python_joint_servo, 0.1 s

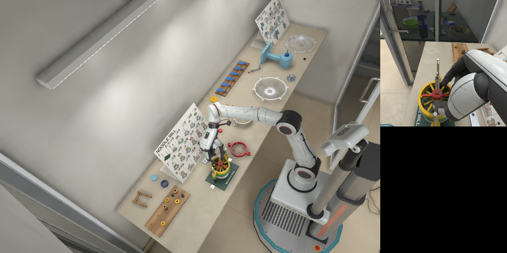R joints 0 18 91 14 104 -101, 517 186 152, -48 20 -86, 36 93 2, 25, tips 21 34 176, 21 99 178, 9 62 105, -14 57 93, -30 55 84. Torso joints 408. Base. Camera 88 814 1527, 41 -44 -80, -85 -50 -16
arm.servo_j([-0.007, 0.317, 1.589, 0.240, 1.815, -1.759])
arm.gripper.move(0.025)
arm.move_thumb(0.021, 0.034, 0.176)
arm.move_index(0.021, 0.099, 0.178)
arm.move_middle(0.009, 0.062, 0.105)
arm.move_ring(-0.014, 0.057, 0.093)
arm.move_little(-0.030, 0.055, 0.084)
torso.move(0.408)
base.move(0.000, 0.000, 0.000)

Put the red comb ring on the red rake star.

arm.servo_j([-0.003, 0.340, 1.461, 0.167, 1.938, -1.768])
arm.gripper.move(0.043)
arm.move_thumb(0.021, 0.019, 0.176)
arm.move_index(0.022, 0.113, 0.178)
arm.move_ring(-0.014, 0.058, 0.093)
arm.move_little(-0.030, 0.056, 0.084)
